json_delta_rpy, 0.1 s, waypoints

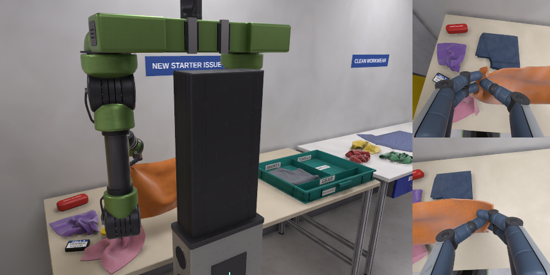R 446 -251 340, 59 -1 -81, -1 -100 0, 0, tips 0 0 139, 12 1 143, -12 8 146. L 450 84 342, 59 0 -81, -1 -100 0, 0, tips 0 6 141, 12 -7 144, -12 -9 145. Base. Camera -754 431 815, 82 -50 -28, -52 -85 0

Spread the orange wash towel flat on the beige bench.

{"right": {"position": {"x": 0.1, "y": 0.5, "z": -0.2}, "rotation": {"roll": -0.1, "pitch": 0.3, "yaw": 0.1}, "thumb": {"thumb_x": 0.0, "thumb_y": 18.0, "thumb_z": -12.0}, "index": {"index_x": 0.0, "index_y": -15.4, "index_z": -9.0}, "middle": {"middle_x": 0.0, "middle_y": -23.5, "middle_z": -12.3}}, "left": {"position": {"x": 0.0, "y": -0.1, "z": 0.2}, "rotation": {"roll": -0.2, "pitch": 0.3, "yaw": 0.2}, "thumb": {"thumb_x": 0.0, "thumb_y": -21.5, "thumb_z": -13.4}, "index": {"index_x": 0.0, "index_y": 19.5, "index_z": -10.5}, "middle": {"middle_x": 0.0, "middle_y": 20.5, "middle_z": -10.8}}, "base": {"forward": -0.1, "left": 0.4, "turn_left": 0.0}}
